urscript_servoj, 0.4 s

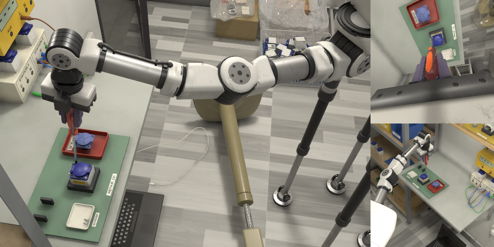R joints -14 96 64 35 -70 -102 -77, 958 -29 254, 14 -2 -99, -84 52 -13, 22. Torso joints 679. Base. Camera 883 662 1066, -18 -59 -79, -96 29 0
servoj([-0.2446, 1.6761, 1.1171, 0.6092, -1.2235, -1.7746, -1.3484])
rq_move(203)
set_torso([0.679])
set_base([0.000, 0.000, 0.0000])

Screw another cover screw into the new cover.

servoj([-0.2331, 1.6675, 1.1227, 0.5817, -1.2229, -1.7632, -1.2616])
rq_move(254)
set_base([0.000, 0.000, 0.0001])
